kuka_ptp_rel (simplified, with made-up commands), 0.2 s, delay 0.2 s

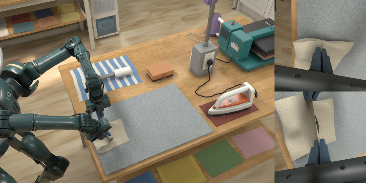R joints 125 -15 -146 62 0 40 69, 556 138 73, 18 47 -86, 62 63 47, 2. L joints 116 49 -112 101 105 -77 3, 484 218 72, 11 -10 -99, 71 70 1, 2. Torso joints 300. Camera 990 -559 1129, -27 67 -69, 94 35 -2

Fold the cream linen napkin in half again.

R: PTP_REL {A1 -4.73, A2 -0.92, A3 2.09, A4 -6.07, A5 -5.03, A6 2.04, A7 1.98}
R: GRIP(0.0)
L: PTP_REL {A1 -1.59, A2 -0.15, A3 -0.51, A4 -3.00, A5 -0.48, A6 0.88, A7 -2.87}
L: GRIP(0.3)
